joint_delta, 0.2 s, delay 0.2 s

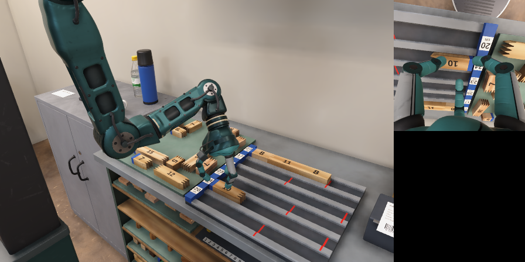R joints 14 2 105 -42 -107 -95, 350 -143 76, 0 0 -100, 38 93 0, 59, tips 0 -38 153, 33 19 152, -32 19 152. Torso joints 833. Base. Camera -180 -561 579, 64 61 -46, 67 -74 -5

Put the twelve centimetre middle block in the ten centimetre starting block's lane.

R279399629521562341500t500500500i500500500m500500500 B500500500
